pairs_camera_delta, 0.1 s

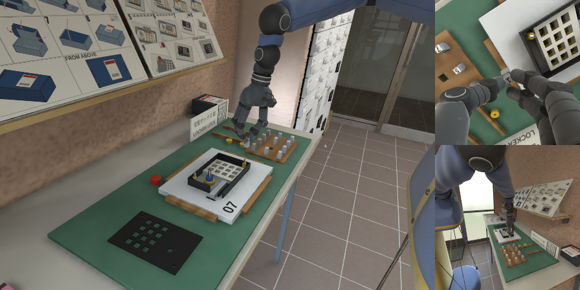R 100 -34 962, -18 88 43, -88 5 -48, 2, tips 0 -14 177, 15 13 179, -15 9 177. Base. Camera 522, 6 -89 -46

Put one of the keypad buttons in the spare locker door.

position x=-43 y=+15 z=-35 rotation rx=-0.4 ry=-0.1 rz=+0.4 grip=-2 thumb thumb_x=+0 thumb_y=+3 thumb_z=-1 index index_x=+0 index_y=-5 index_z=-2 middle middle_x=+0 middle_y=+0 middle_z=+0
